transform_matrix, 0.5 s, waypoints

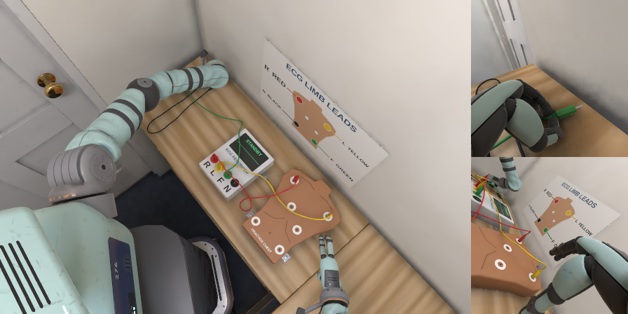R 519 -24 143, 14 40 -91, 29 86 42, 81, tips 13 -10 103, 18 89 104, 3 90 105. L 243 688 7, -15 57 -81, 97 26 0, 0, tips 15 -29 90, 16 -44 92, 5 -37 62. Base. Camera 317 -25 1056, 5 34 -94, 97 -23 -3
right matrix: -0.946 0.294 0.136 0.519 0.324 0.857 0.400 -0.024 0.001 0.422 -0.906 0.143; gripper: 0.081; thumb: 0.013 -0.010 0.103; index: 0.018 0.089 0.104; middle: 0.003 0.090 0.105
left matrix: -0.209 0.967 -0.147 0.243 0.783 0.255 0.568 0.688 0.586 0.004 -0.810 0.007; gripper: 0.000; thumb: 0.015 -0.029 0.090; index: 0.016 -0.044 0.092; middle: 0.005 -0.037 0.062
base: 0.000 0.000 0.000

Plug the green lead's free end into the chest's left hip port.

right matrix: -0.946 0.294 0.136 0.519 0.324 0.857 0.400 -0.024 0.001 0.423 -0.906 0.143
left matrix: -0.208 0.967 -0.148 0.243 0.783 0.255 0.568 0.686 0.586 0.003 -0.810 0.020; thumb: 0.015 -0.033 0.089; index: 0.016 -0.042 0.091; middle: 0.005 -0.037 0.057
